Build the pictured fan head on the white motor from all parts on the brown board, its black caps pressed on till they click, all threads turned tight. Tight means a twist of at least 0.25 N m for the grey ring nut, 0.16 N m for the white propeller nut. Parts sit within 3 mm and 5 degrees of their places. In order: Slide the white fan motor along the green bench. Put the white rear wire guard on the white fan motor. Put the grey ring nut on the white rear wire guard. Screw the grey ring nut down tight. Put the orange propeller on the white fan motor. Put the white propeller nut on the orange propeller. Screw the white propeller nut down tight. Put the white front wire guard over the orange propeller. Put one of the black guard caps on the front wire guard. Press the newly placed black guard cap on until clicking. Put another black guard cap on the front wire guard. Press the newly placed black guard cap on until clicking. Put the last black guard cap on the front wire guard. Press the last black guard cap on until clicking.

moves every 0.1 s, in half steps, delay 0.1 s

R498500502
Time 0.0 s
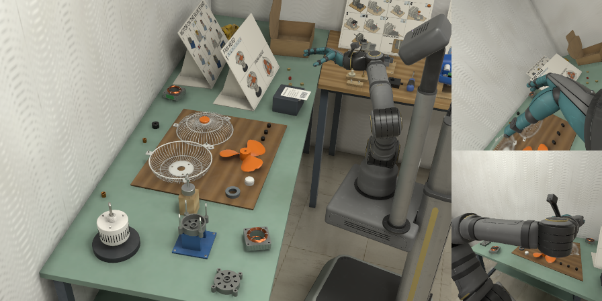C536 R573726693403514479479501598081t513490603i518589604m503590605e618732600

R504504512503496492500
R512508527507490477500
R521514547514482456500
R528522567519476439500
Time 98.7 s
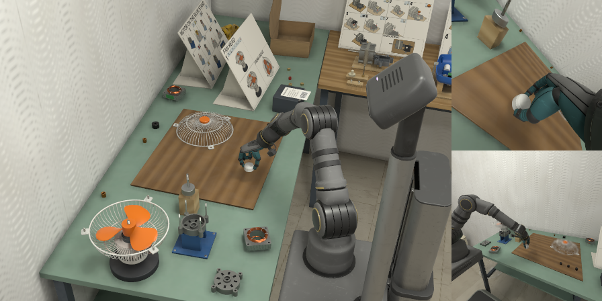C536 R517799640500600500405500531017t512519604i512558605m505538553e563711569

R415428430500472500500
R398440414500466500500
R390448409500464500500
R387452407498462498500
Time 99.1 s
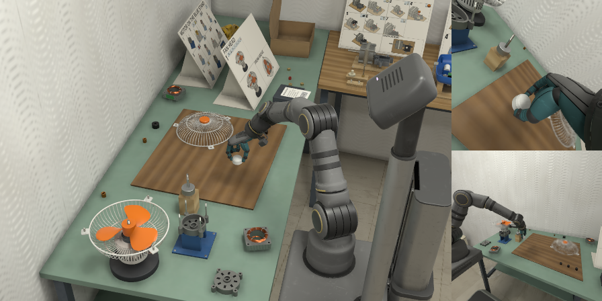C536 R503786628500600500401500515017t512519604i512558605m505538553e559706562

R387452405498462500500
R387454403500462500500
R388458399500462500500
R390464399500462500500
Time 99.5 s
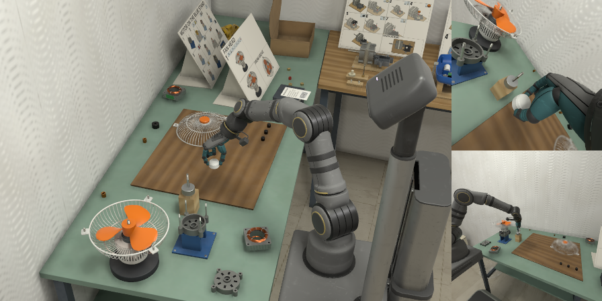C536 R484778611501600500400501492017t512519604i512558605m505538553e554705558

R392468395498462500500
R393474392498462502500
R395478390498462502500
R397484388500460502500
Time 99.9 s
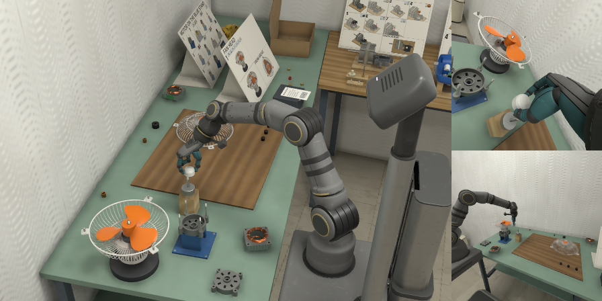C536 R465773592501600500405500469017t512519604i512558605m505538553e547707556

R398488386500460500500
R402492383500460500500
R404496381500460500500
R404498381498460502500
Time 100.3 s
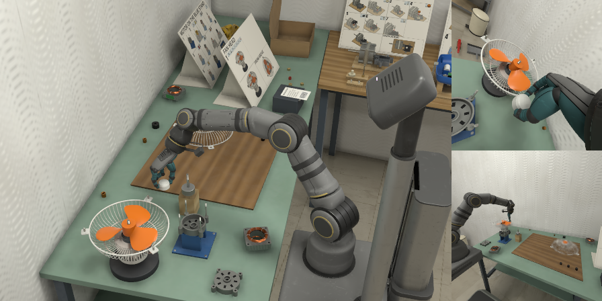C536 R447771572501600500415501447017t512519604i512558605m505538553e536714555

R409500388498464502500
R419502401498468502500
R438508420500474502500
R457518444500482502500
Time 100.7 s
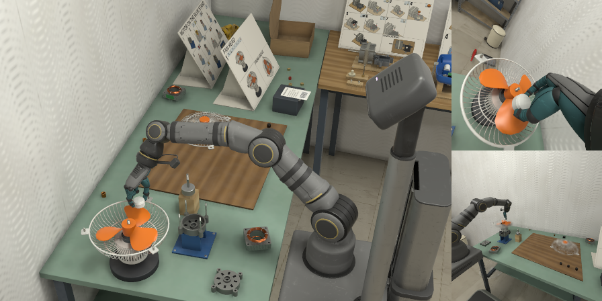C536 R432771553501600499428500430017t512519604i512558605m505538553e522726552

R475520469500490502500
R488514488
R495506497500498500500
R500500500
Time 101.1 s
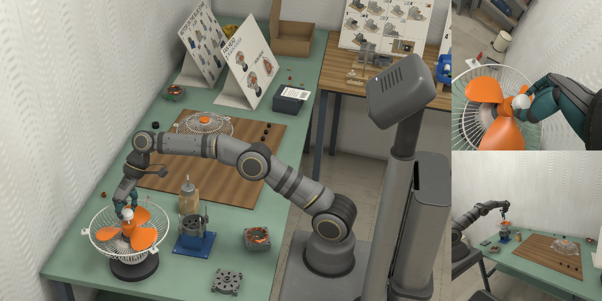C536 R427774547500600500433500426017t512519604i512558605m505538553e518730550

hold
hold
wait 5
R502498502
hold
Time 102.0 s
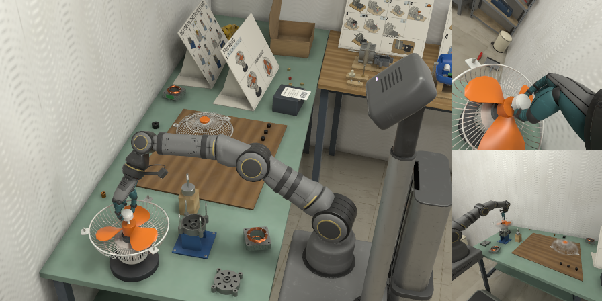C536 R427774547501600500433500426017t512519604i512558605m505538553e518730550

hold
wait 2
R502502500
R504504497500500502500
R504508497
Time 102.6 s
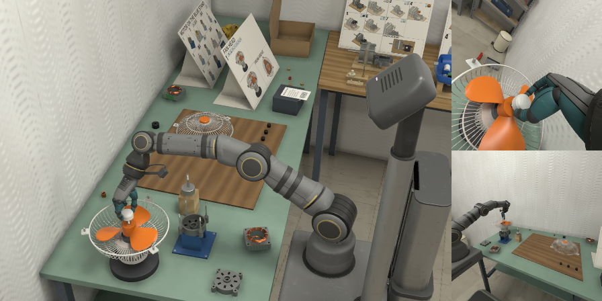C536 R428774547501600500433500426017t512519604i512558605m505538553e519730550

R502508500
R502512500
R500512502
R500514500
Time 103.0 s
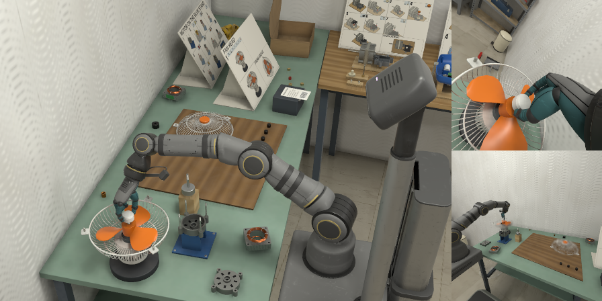C536 R428776547500600500433500426017t512519604i512558605m505538553e520729551

R500512502
hold
hold
hold
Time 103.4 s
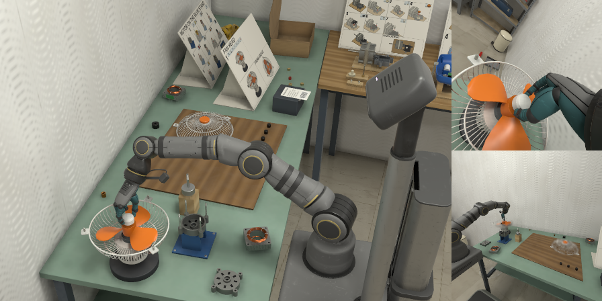C536 R428778547500600500433500426017t513519604i512559605m505538553e520729551

R500498502500544500500
R500498502500590500500
R502498502500624500500
R504498501500632500500
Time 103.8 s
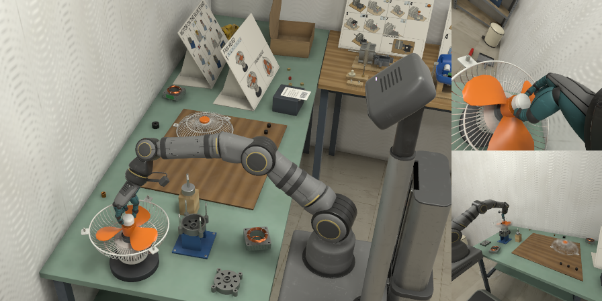C536 R428778547500600500414500450016t512519604i513558605m505538553e526718546

R502500502500634500500
R502498502500634500500
R502498502500634500500e484512365
R500496502502628502500
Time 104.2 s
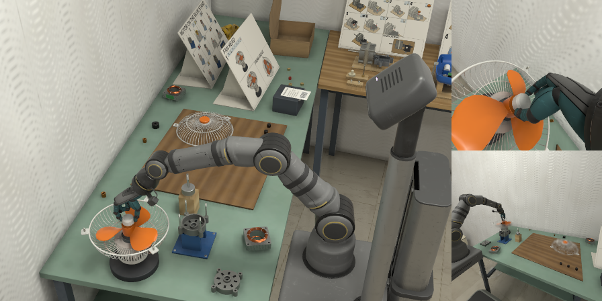C536 R428778547501600499404501526016t512520604i513559605m505538553e528713527

R500494500504596501500
R500494500504556501500
R500496500
R500496500502506500500
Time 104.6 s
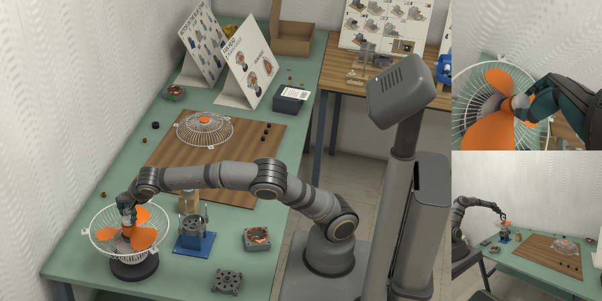C536 R428778547500600499430500571016t512519604i513558605m505538553e525718515

hold
hold
R502496500500526500500
R502496500500554500500t503518495i503481494
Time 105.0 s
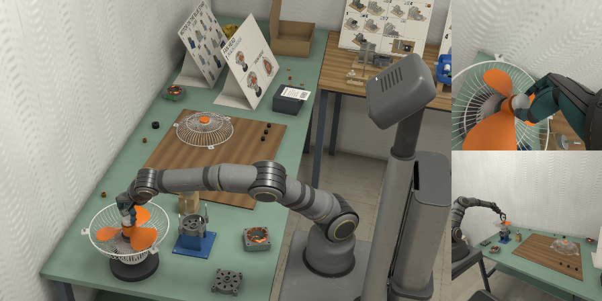C536 R428778547500600500431500573016t512519604i513558605m505538553e524719514

R502496500500574500500
R502496500500574500500t502514497i502485496
R502496500500554500500t501505499i500495499
R502496500500532500500t500499500i499500500
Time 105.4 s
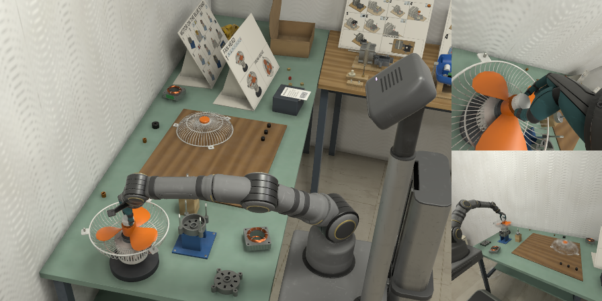C536 R428778547500600500465500594016t512519604i513558605m505538553e517729513

R502496500500514500500i500501500
R502498502500500500500t501498500i500501500
R500500502500462500500t500498500i500502500
R500500502500420500500t501494500i500505500m500500501
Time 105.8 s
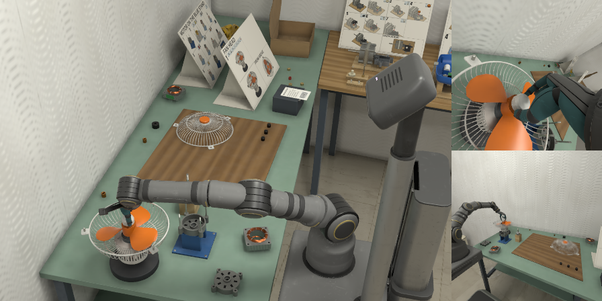C536 R428778547500600500473500596020t512517604i513561606m505538553e517729513

R502500502500390500500i500506499m500499505
R504500501500380500500
R502502502500378500500t500499500i500502500m500500505
R500500502498378500500m500500505
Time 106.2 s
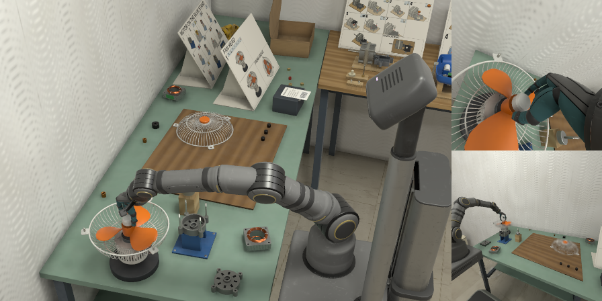C536 R428778547501600500422501562027t513512604i513567605m505537557e527715520

R500498502498378500500
R500494502498378502500m500499503
R498492502499378504500
R498494502496378503500t500503500i500497500m500500501
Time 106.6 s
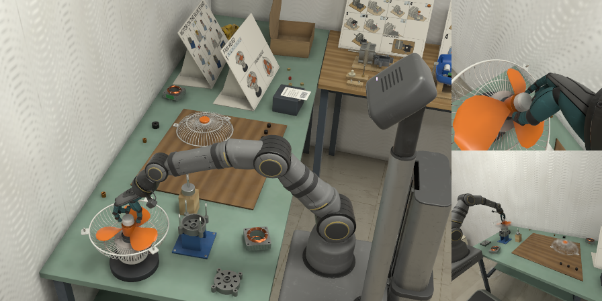C536 R429779546502600501400502494027t512512604i513567605m505536562e528713539

R498496502496378503500t500505500i500495500
R499496504496382501500i500495500
R501498504496414503500t500504500i500495500
R503500506498450500500t500499500i500495500
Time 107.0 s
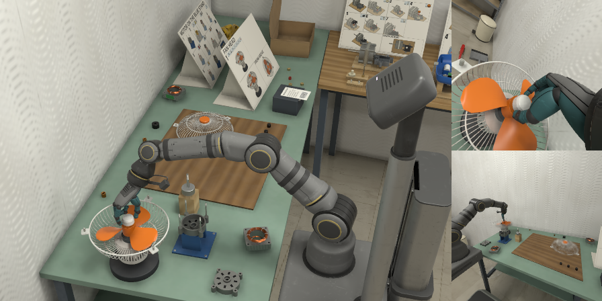C536 R428778546500600501428501430021t513516604i513562605m505537562e520728550

R505500503498480500500t500502500i500497499
R502500502500498500500t501514498i502486497m500500498
R500500500498534500500t502526493i504475492m500500497
R500498502500572500500t503530489i505470487
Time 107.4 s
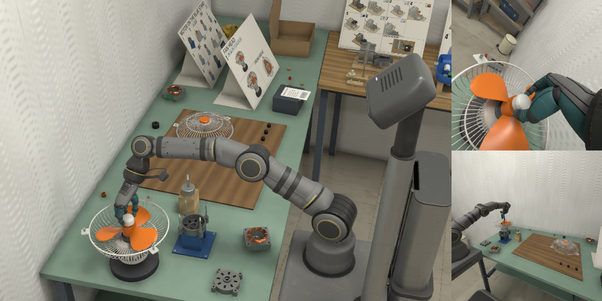C536 R428778547500600500438500422016t513519604i513559605m505537561e519730551

R502498502500602498500m500500497
R502498502500614500500t504530489i503471488
R502498502500620500500t504528490i504473489m500500497
R503500504500622500500t504525492i504476491
